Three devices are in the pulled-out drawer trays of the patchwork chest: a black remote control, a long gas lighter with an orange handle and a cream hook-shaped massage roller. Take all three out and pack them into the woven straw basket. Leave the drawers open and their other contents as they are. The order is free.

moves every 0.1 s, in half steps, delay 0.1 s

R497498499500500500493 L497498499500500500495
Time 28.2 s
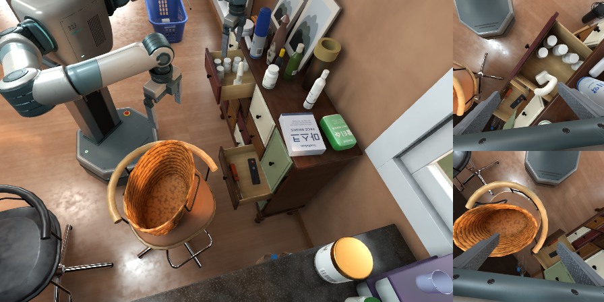C558 R469686398500600500549500587128e391632366 L529696511500600500549500587128e491641587

R495490504500504500500 L501502493502502499500
R494478510499508503486 L509510482504506498487
R492458520497518504500 L523524460507514497500
R489436528498530505488 L537540438508522494487
R488422535497538508500 L548554416512530492500
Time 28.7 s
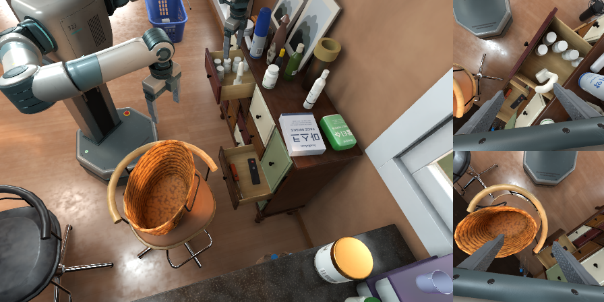C558 R468682400498600499554501584095e391630367 L531699507501600502553498585098e492641583

R488416539500544509492e518440547 L555564407513534489489
R487418542500546509500e517432554 L554568400513536489500
R489420541500548509494e510424557 L552568397510536488489
R491424540500548509500e508428558 L550570396510536488500
R492426539502548508495e511440555 L549570394509536487491
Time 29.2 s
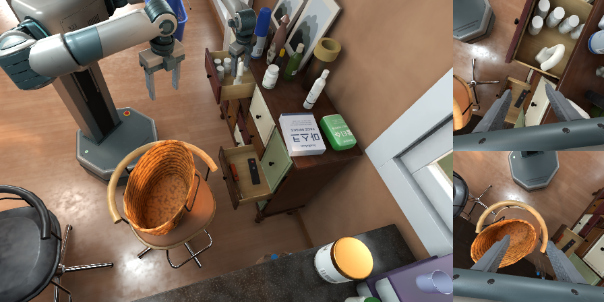C558 R466667408492600500577506564081e394618375 L542712488508599509570488570075e497646561

R494432538502548508500 L546572393507536488500
R493434537503548507496 L542574390505538487493
R495438536503548507500 L540574390503538488500e490548378
R495440536503548507497 L535576390501538488494e484552381
R495442536503548505500 L531576389499536489500e479556379
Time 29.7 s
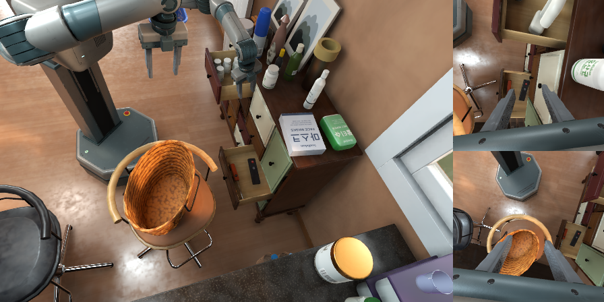C558 R466653415488599505593510535068e395607385 L551727466517598511585480549053e497654536

R498442537504548505500 L526576389499536489500
R497444535504548505500 L521578388498536492500
R497446535504548505497 L515578388497536493500
R499448534504548505500 L508568403496532495500
R499448534506548504500 L504552425494524496497
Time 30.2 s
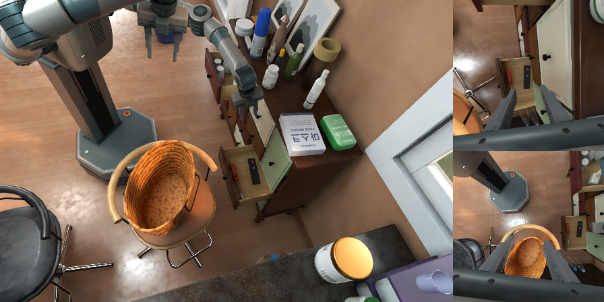C558 R466642422487598512599513502066e396602391 L555743444524597505593476527053e492665513

R500450536506548504500 L501532453496516497497
R500450536506548504500e499478530 L499516476496508497500
R501450535505548502500
R501452533505546502500
R501458529505540502500
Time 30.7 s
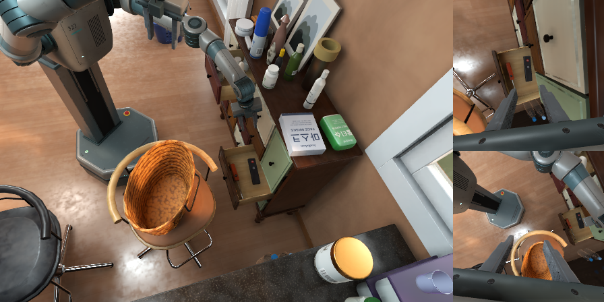C558 R467632428490597520594516470066e395597397 L556749436525597501595475519050e486672502

R500470522504532500500
R499480516504522500500
hold
hold
hold
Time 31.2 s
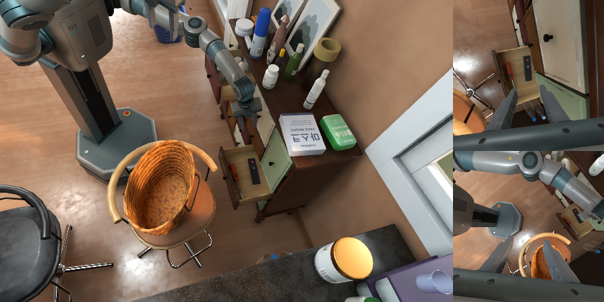C558 R467628432494597525587517454066e393594399 L556749436525597501595475520050e486672502

hold
hold
hold
R496498502 L494496505
R495498503 L492494506
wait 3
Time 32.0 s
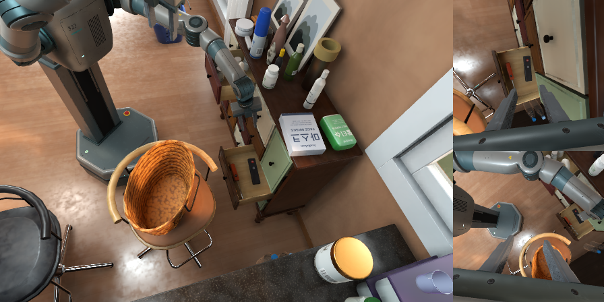C558 R467627432494597525587517454066e393593399 L556748436525597501595475520050e487672503

hold
hold
Le494516487
Le494524487
Le493536490
hold
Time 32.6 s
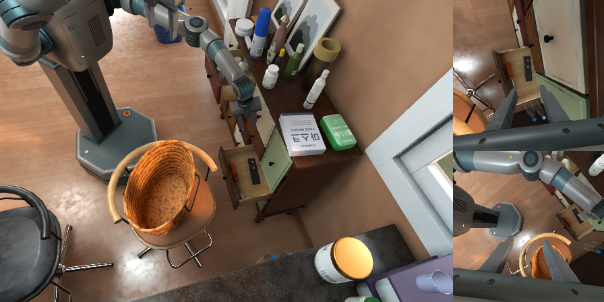C558 R467627432494597525587517454066e393594399 L556748436525597501595475520050e487673504

Le492536488
Le490536485
R496498502 Le489538486
Le488534484
Le487532482
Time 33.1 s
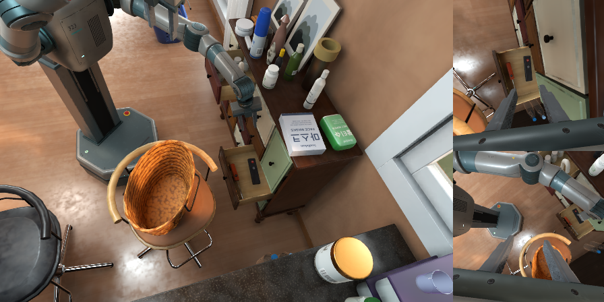C558 R467627432494597525587517454066e393593399 L556748436525597501595476520050e487679504

Le485532478
Le484530477
Le482528477
L497498504e482524476
Le482520473
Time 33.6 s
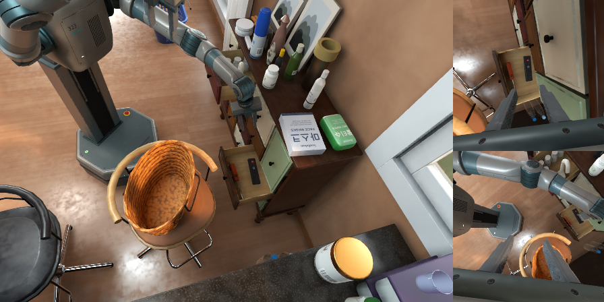C558 R467627432494597525587517454066e393593399 L556748436525597500595476520050e485686502

Le481520474
Le480518472
Le479516470
Le479514470
Le481510469
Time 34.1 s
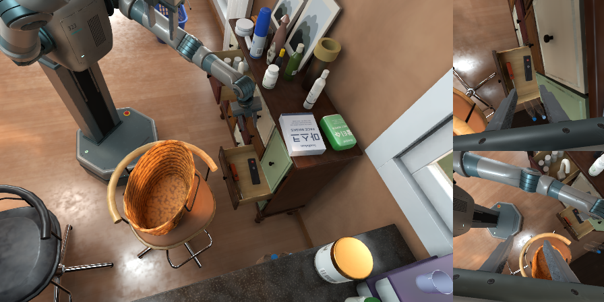C558 R467627432494597525587517454066e393593399 L556748436525597500595476520050e481691499

Le482506471
Le479506470
Le479504470
Le479502470
hold
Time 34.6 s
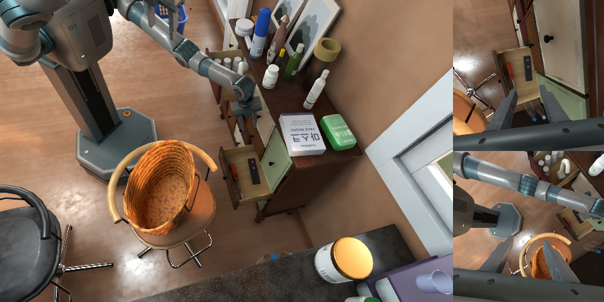C558 R467627432494597525587517454066e393593399 L556748436525597500595476520050e478695495

hold
hold
hold
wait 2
R499502503 L497500504
R499508503e507512505 L497506504e499496494
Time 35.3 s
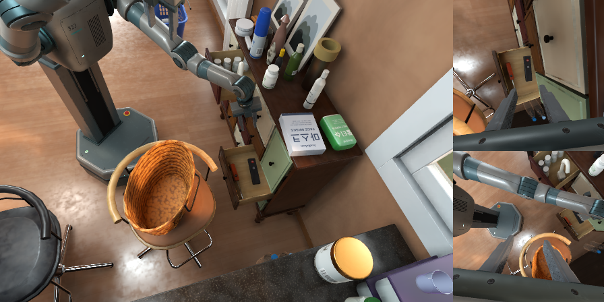C558 R467627432494597525587517454066e393593399 L556748436525597501595475520050e476696492

R498518501e507522505 L497516504e499506494
R496528502e507534505 L496526502e499518494
R496536502e508544503 L496536502e500528496
R496546502e507552501 L496546502e500536496
R498556501e508558498 L497556504e501542497
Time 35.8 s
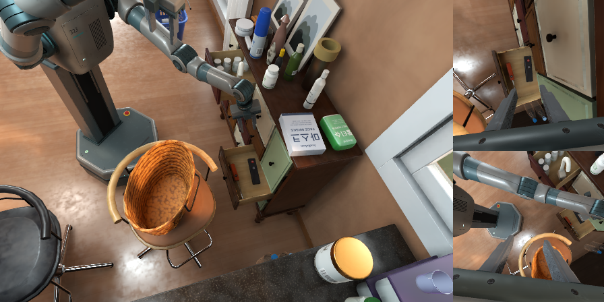C558 R467632432494597525587517454066e393597399 L556753436525597501595475520050e475700492

R498562501e507562497 L497562504e501546497
R498562501e507562497 L497560504e501546497
R497558504e506560499 L497556504e501544497
R497552504e508558503 L497548504e501542497
R497550504e508558503 L497548504e500542496
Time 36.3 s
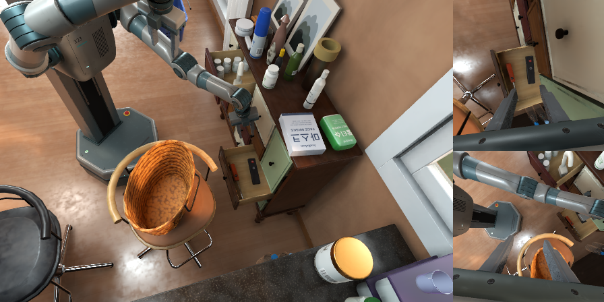C558 R467645432494597525587517454066e393608398 L556766436525597501595475520050e475710492

R496548502e509558505 L496546502e500542496
R496552502e508560503 L496550502e500544496
R498554501e508562503 L496554502e501546497
R498554501e508562503 L496552502e501546497
R498556501e508562503 L497554504e501546497
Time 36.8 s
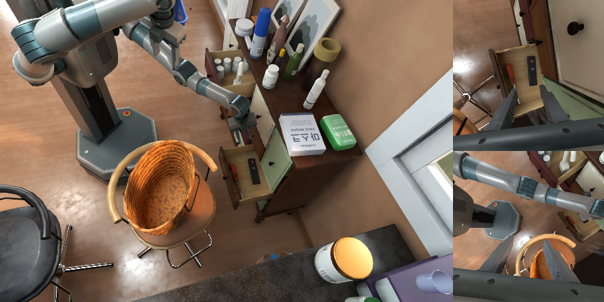C558 R467655432494597525587517454066e393619398 L556776436525597501595475520050e475721492

R497554504e508562503 L497552504e501546497
R497556504e507562501 L497556504e501546497
R497554504e507560501 L496554502e501546497
R498554501e507560501 L496554502e501544497
R498552501e508558503 L497550504e501544497
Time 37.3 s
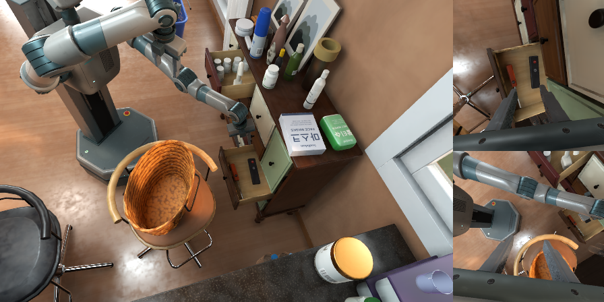C558 R467667432494597525587517454066e393630398 L556787436525597501595475520050e475732492

R498550501e508558503 L497550504e501544497
R496550502e508558503 L497548504e501544497
R496552502e507560501 L496552502e501546497
R496552502e508560503 L496552502e501546497
R498554501e508560503 L496554502e501546497
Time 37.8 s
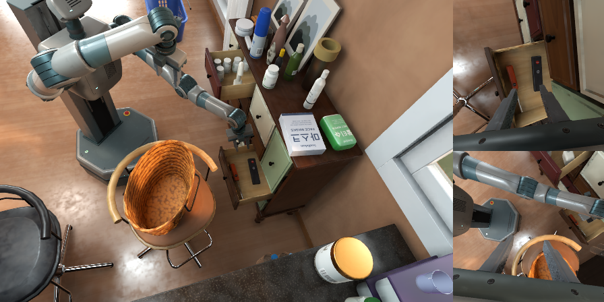C558 R467677432494597525587517454066e393641398 L556798436525597501595475520050e475743492

R499552503e508558503 L497550504e501544497
R499552503e507558501 L497550504e501544497
R497550504e508556503 L497548504e501542497
R496550502e506556504 L496548502e501544497
R498550501e506558504 L496550502e501544497
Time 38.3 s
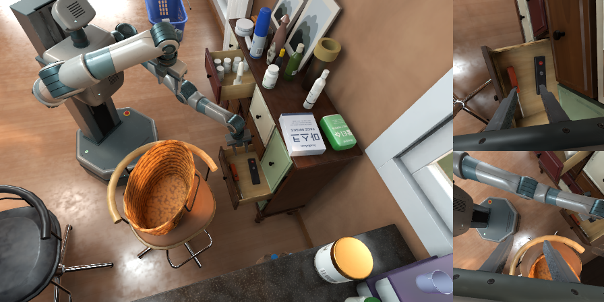C558 R467688432494597525587517454066e393652398 L556809436525597501595475520050e475754492

R498552501e508558503 L496550502e501544497
R498552501e508558503 L497550504e501544497
R498552501e508558503 L497550504e501544497
R498552501e507558501 L497552504e501546497
R497550504e507558501 L498550501e501544497
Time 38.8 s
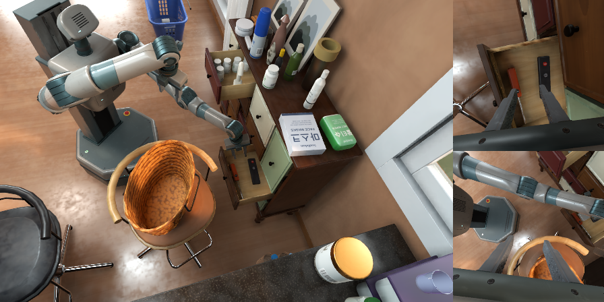C558 R467699432494597525587517454066e393662398 L555819436525597501595475520050e475764492

R497544504e507556505 L498544501e501542497
R498536501e509554509 L498536501e503538496
R498526501e509542509 L496524502e503528496
R498516501e508528507 L496514502
Re506514504
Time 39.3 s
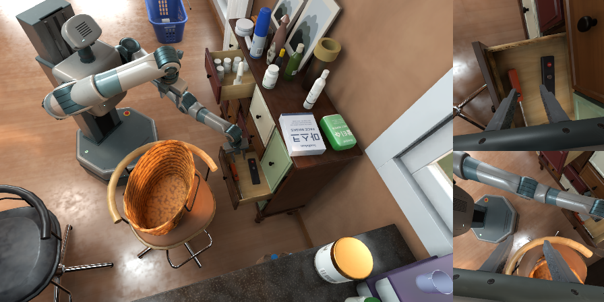C558 R467707432494597525587517454066e393672399 L555827436525597501595475520050e475774492

hold
hold
L497502504
L499512503496498502500
L499526503493496503500
L496552502487492506500
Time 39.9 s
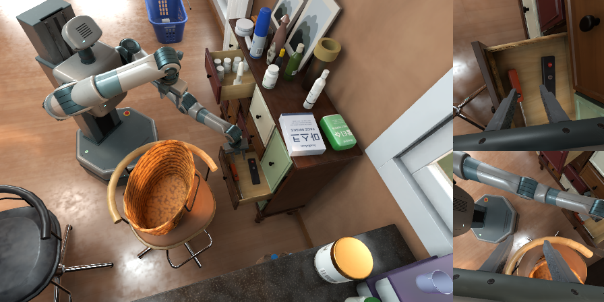C558 R467707432494597525587517454066e393673399 L555828436525597500595475520050e475776492

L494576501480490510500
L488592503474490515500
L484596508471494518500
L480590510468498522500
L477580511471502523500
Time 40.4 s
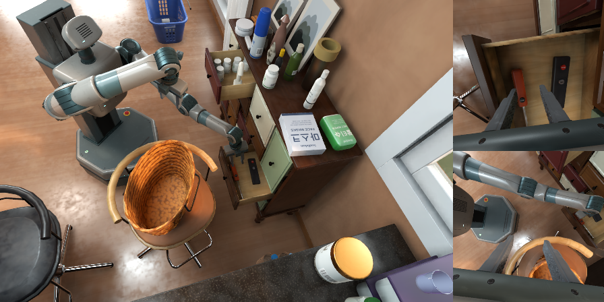C558 R467707432494597525587517454066e393673399 L554843436517598489595486528050e475783496

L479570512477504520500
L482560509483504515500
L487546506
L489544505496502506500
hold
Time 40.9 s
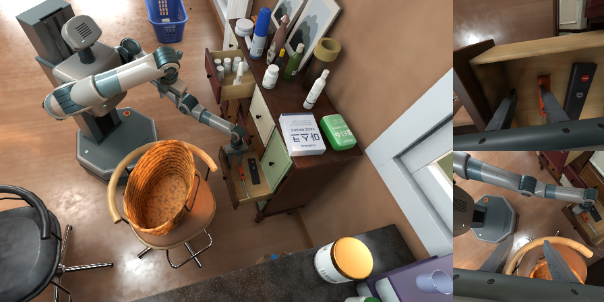C558 R466707432494597525587517454066e393673399 L552854438506596474596501527050e476789502

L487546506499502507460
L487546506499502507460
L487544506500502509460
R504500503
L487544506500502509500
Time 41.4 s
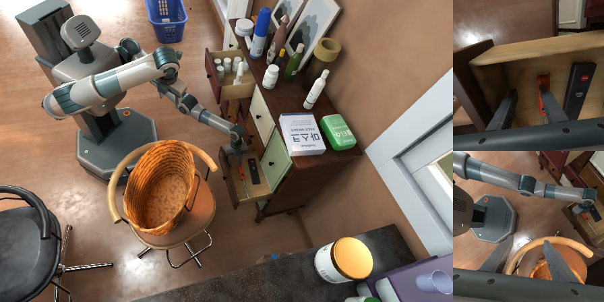C558 R466707432494597525587517454066e394674399 L552854438507596473596500527048e476790502

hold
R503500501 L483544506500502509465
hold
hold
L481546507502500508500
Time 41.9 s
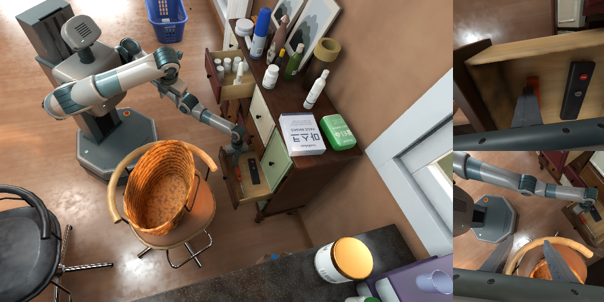C558 R466707432494597525587517454066e394674399 L553854437507596473596501526000e477788502

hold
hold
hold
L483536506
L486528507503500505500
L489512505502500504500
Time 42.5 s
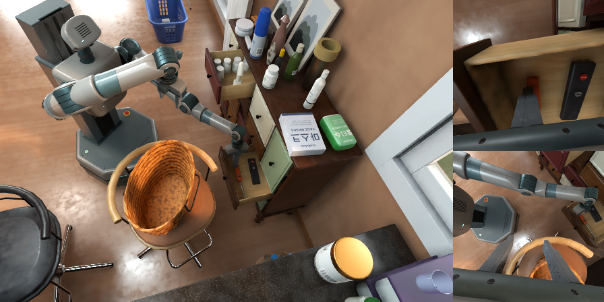C558 R466707432494597525587517454066e393674399 L553854438506596472596502526000e477787502

L493496503501500502500
L495486504500500500500
L498478505500500500540
L503474512505502496540
L505476520507504492540
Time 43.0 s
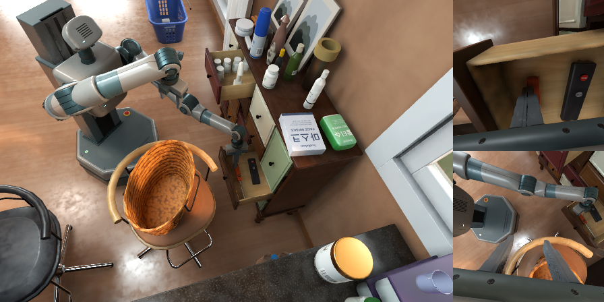C558 R467707432494597525587518454066e393673399 L553853438506596472596502526015e477790502

L505484529512506488523
L505490533514508487500
L501494526
hold
hold
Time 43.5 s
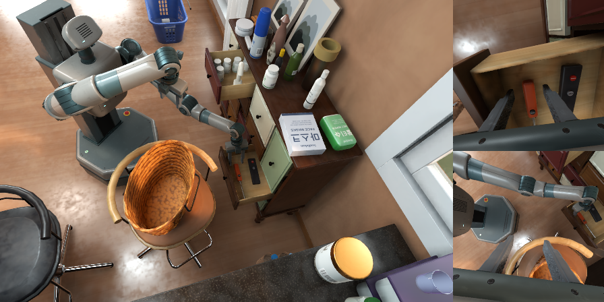C558 R467707432494597525587517454066e393673399 L554850443512597478597493523064e476793504

hold
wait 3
L500500500
hold
hold
hold
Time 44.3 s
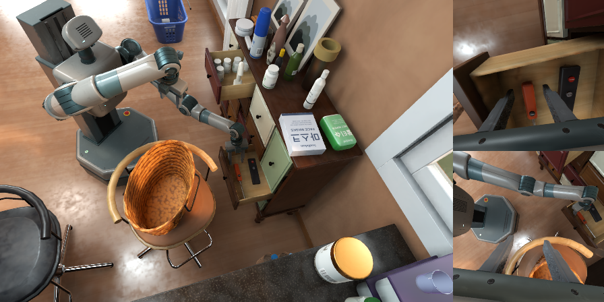C558 R467707432494597525587517454066e393673399 L554850443512597479597493522064e476794504

hold
L496504497503498501500
L497512493503496501500
L497528486503496501500
L502540481
L503542483
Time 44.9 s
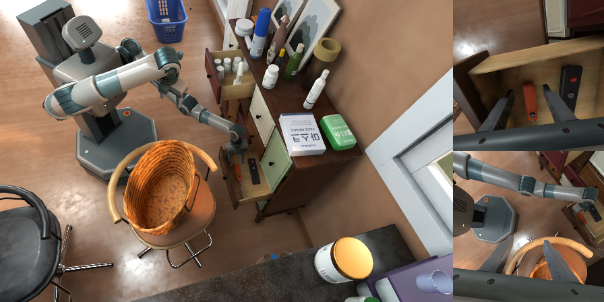C558 R467707432494597525587517454066e393673399 L554852442512597480597493523064e476792503

L502536486
L501522493
hold
hold
L496498502
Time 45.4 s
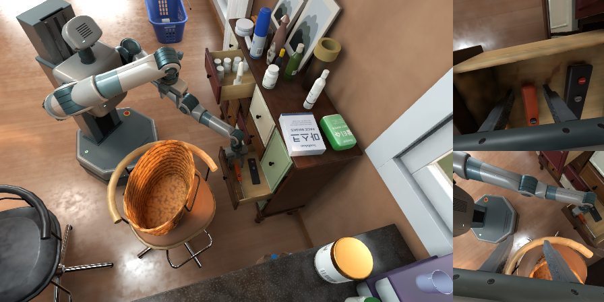C558 R467707432494597525587517454066e393673399 L555859439512597481597493524064e477786500

hold
L496498502500500500460
L496498502500500500460
L496496502500500500460
L496496502500500500490
